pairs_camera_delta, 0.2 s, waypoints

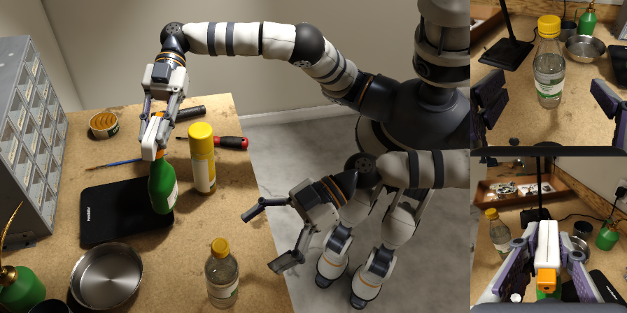R -157 -41 744, -14 92 -38, -99 -11 10, 24. L 46 158 720, -82 57 4, -44 -67 61, 104. Camera 811, 0 -67 -74

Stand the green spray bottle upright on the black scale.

R: position x=-52 y=+0 z=+18 rotation rx=-0.6 ry=+2.0 rz=+2.2 grip=-4 | L: position x=+0 y=+0 z=+0 rotation rx=+0.0 ry=+0.1 rz=-0.1
